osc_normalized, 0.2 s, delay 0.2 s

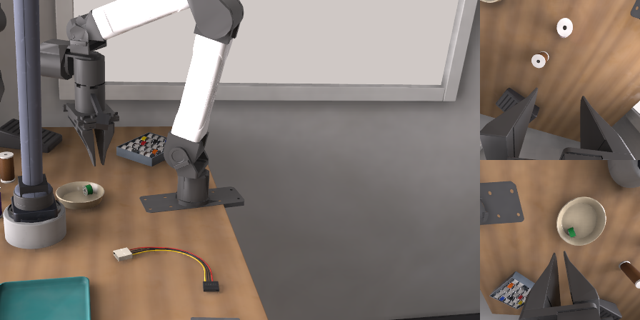R 143 -132 866, 3 0 -100, -13 99 -1, 14. L 259 88 921, 2 -1 -100, -4 100 -1, 75. Camera -983 59 1367, 84 -37 -40, -37 -93 7

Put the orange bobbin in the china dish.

[0.155, -0.185, 0.008, 0.008, -0.002, -0.351, 0.63, 0.000, 0.000, 0.000, 0.000, 0.000, 0.000, -1.00]
